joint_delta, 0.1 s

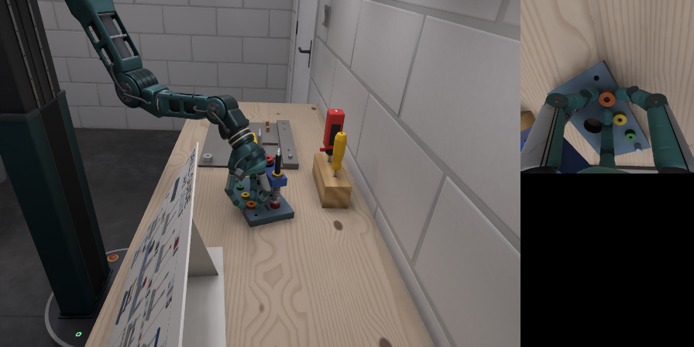R joints 30 23 73 -11 -50 -165, 526 -278 37, 9 -8 -99, -74 66 -12, 31, tips 0 -24 153, 21 12 152, -20 12 152. Torso joints 791. Base. Camera 499 -1008 547, 6 86 -51, 100 -4 4

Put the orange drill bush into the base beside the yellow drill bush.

R500499531505471493502t500500500i501501500m499500500 B500500500
